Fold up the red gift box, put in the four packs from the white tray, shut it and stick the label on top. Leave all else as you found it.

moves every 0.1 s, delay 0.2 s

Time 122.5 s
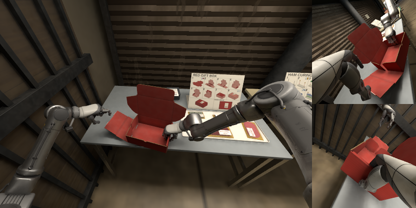C541 R516675357493600501402493518003t517540634i521560635m506559635r488558630e588558320 L414635368525592529426538444040t513487630i516410630m507453580r489456571e377629260 E505541

Rt501529487 Lt499505501
R501500498500500500500t501529487
R500500498t501529487
Rt500529487
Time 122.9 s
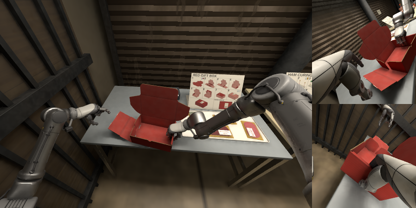C541 R520675358493600501402493516003t517540634i521560635m506559635r488558630e587556320 L413635368528592528435539436054t511497634i516400635m507453580r489456571e378630259 E505541

R500499499t500529487
Rt500529487
Rt500529487 L501498498
Rt500529487
Rt499529487 L501498498
Rt499529487
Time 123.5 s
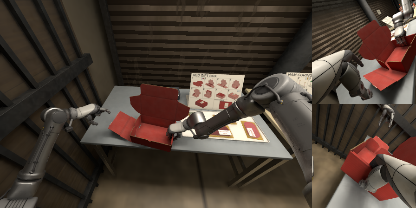C541 R520675358493600501402493516003t517539634i521560635m506558635r488558630e587556320 L413635368528592528434539436054t511497633i516400635m507453580r489456571e378630258 E505541

Rt499529487
Rt499529487
Rt499529487 Lt500501500i501500500m500500501
Rt498529487r500500501 Lt499504501i503496501m499498515r500501506
Rt498529487 Lt499508501i506492501m498484538r499497530
Rt498529487r500499500 Lt498510499i507490499m499451549r497467555
Rt498528487r500496498 Lt499508499i505493499m501440536r496436549
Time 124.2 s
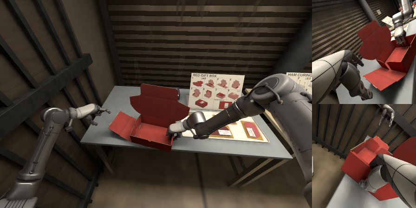C541 R520675358493600501402493516003t517539634i521560635m506559635r488559631e587556320 L413635368528592528434539436063t510502634i519395636m506451600r489458583e378630258 E505541

Rt498528487 Li503496499m501454514r500442525
Rt497528487 Lm501478501r503469505
Rt497529487i500482492r501498499 Lm500493499r502486499
Rt497529487 Lt500498501m500499500r501495499
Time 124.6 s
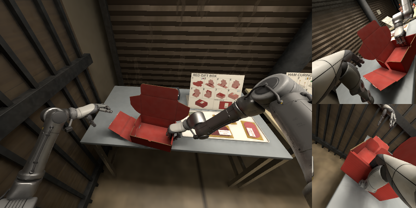C541 R520675358493600501402493516003t517539634i521559635m506558635r488557630e587556320 L413635368528592528434539436104t509510633i525388635m506389636r488395633e378630258 E505541

Rt497529487 L497510507501501498500t501494501i500504501m500505500r500502498
Rt497529487i500483492 L490527520504502495500t501491501i500507501m500508500r500508499
Rt497529487 L485539529506504493500t502490500i500509500m500510500r500509500
Rt496529487i498484493 L482542531507504493500i500509499m500505500r500504500
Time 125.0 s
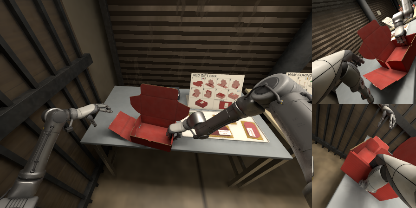C541 R520675358493600501402493517003t517539634i524559635m506558635r489557630e587556320 L411640372531590530435543438097t509505634i525392636m506393635r489394631e379631260 E505541

Rt496529487i496488495 L484541526506503494500i500503499m500505500r500503500
Rt497529487m499490495 L489540517504502496500t500503499i500502500
Rt496529487i498487495 L494537508t500499500
Rt496528487 L498533502501500500500t500499500
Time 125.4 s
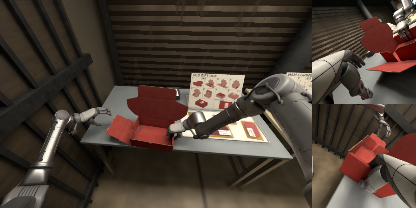C541 R520675358493600501402493516003t517539634i525559635m506559635r489559631e588556320 L405658383541584535436554445083t511498634i525400635m506400635r489400631e384630269 E505541

Rt496528487 L507521498
Rt496528487i497488495 L517505495500501501500
Rt496529487 L523491493500504501500
Rt496529488 L524482493501507500500
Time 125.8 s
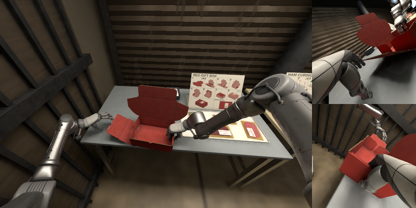C541 R520675358493600501402493517003t517539633i527559635m506559635r489559631e588556320 L408667383542584535436554446081t511497634i525401635m506401635r489400631e387632270 E505541

Rt496529488 L525478494501509499500
Rt496529487 L526478495500511498500
Rt496529487 L526478495500513498500
Rt496529487 L528480495501514499500
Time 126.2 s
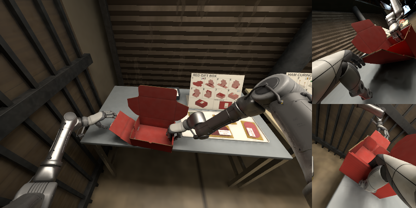C541 R520675358493600501402493517003t517539634i526559635m506559635r489559631e587556320 L418660381547583530430556455081t511497634i525401635m506401635r489400631e387632271 E505541

Rt496529487 L530483495501514499500
Rt496529487 L530485495501514498500
Rt496529487 L531489494500516497500
Rt496529487 L532494495500518497500
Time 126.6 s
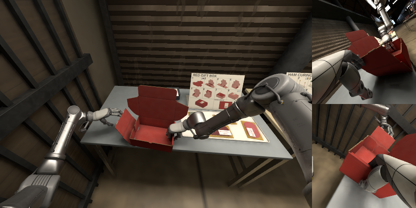C541 R520675358493600501402493516003t517539634i526559635m506559635r489559631e587556320 L430653379554582521424557470081t511497634i525401636m506401635r489400631e389629277 E505541

Rt496529487 L532498496500519498500
Rt496529487 L533502495500519500500i501499500
Rt496529487 L532506495500519501500
Rt496529487 L530510496500518502500
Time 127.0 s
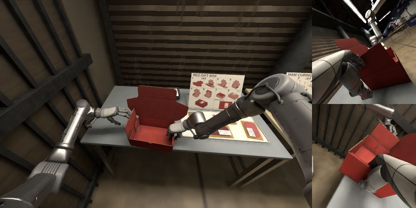C541 R520675358493600501402493516003t517539634i526559635m506559635r489559631e587556320 L444652376559580505420560492081t511497634i525401636m506401635r489400631e394626288 E505541

Rt496529487 L529515496500516502500
Rt496529487 L528520495500515502500
Rt496529487 L520517495500511502500
Rt496529487 L510508497
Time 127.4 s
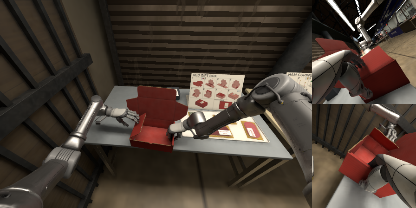C541 R520675358493600501402493516003t517539634i526559635m506559635r489559631e587556320 L456658375558581491420558512080t511497634i525401636m506402635r489400631e403621300 E505541

Rt496529487 Li499500500
Rt496529487
Rt496529487
Rt496529487
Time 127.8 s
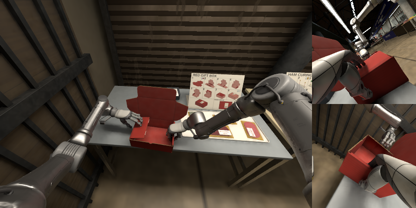C541 R520675358493600501402493516003t517539634i526559635m506559635r489559631e587556320 L458660374557582489420558515081t511497634i525401636m506401635r489400631e405620302 E505541

Rt496529487 L505500494501500505500m501500501
Rt496529487i496488495 L512499488502499511500
Rt496529487 L517498483503499515500
Rt496529488i497487495 L518497481503499515500m501500500
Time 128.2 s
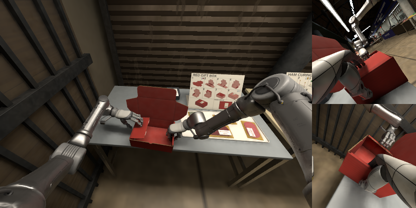C541 R520675357493600501402493516003t517539634i526559635m506559635r489559631e587556319 L460661372550586490416551515081t511497634i525401636m507400636r489400631e404622299 E505541

Rt496529487i498486494 L515499485503499515500t500499500m500500499r500502500
Rt496529487 L509503491503499515500t500491500i500505500m499502499r500505500
Rt496529487i497488494 L504507496503500514500t501478500i500511501m499506500
Rt496529487i496489495 L502508498502500512500t502463496i499519500m500510500
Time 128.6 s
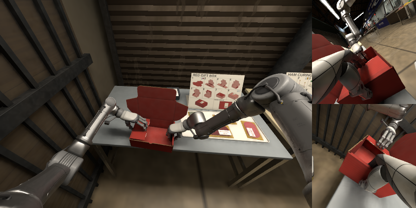C541 R520675358493600501402493516003t517539634i526558635m506559635r489559631e587556320 L465661367530595495406530516080t511497634i525402636m507401635r489402631e402626294 E505541

Rt496529487m500491495 L502507499501500511500t503460494i499520499m500511500
Rt497530487i497489496 L503507498501501510500t503461492i499520497m500511499r500501500
Rt497531487m500492496r499497499 L504507498501501508500t503464491i499518496m500513498r500504500
Rt497531487 L504507498501501506500t501476495i500509498m500508499r500507500
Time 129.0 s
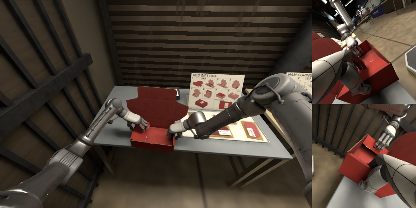C541 R521675358494600501402494517004t516537634i524557635m506558634r489558631e588556320 L463664367512599498402512516049t513481634i524419635m506413635r489405631e402624295 E505541

Rt497531487 L504507497501500504500t500490499i501500500m500499500r500502500
Rt497531487 L503508497501500504500t500500501i500497501m500495501r500499500
Rt497531486 L502509498500501504500t500501500i500497501m500495501r500497500
Rt497531486 L500508499500501504500t500501500i501497501m500498501r500501500
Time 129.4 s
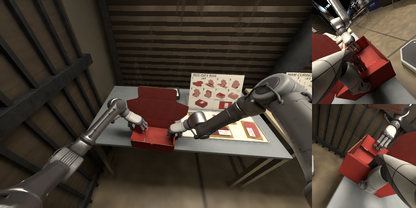C541 R521675358494600501402493517004t516537634i524557635m507558634r488558631e587556320 L463666367503600500401503516044t514480634i524423634m506418634r489409631e402624296 E505541

Rt496531487r500496499 L498507499500500503500m500499501r500505500
Rt496530487i498489495 L497506499501500503500t501491499i500502500m500501500r500508500
Rt496530487 L497505499t502482498i499508499m500504500r500510500
Rt496530487r501495498 L497504499500500502500t501486499i499507499r500510500
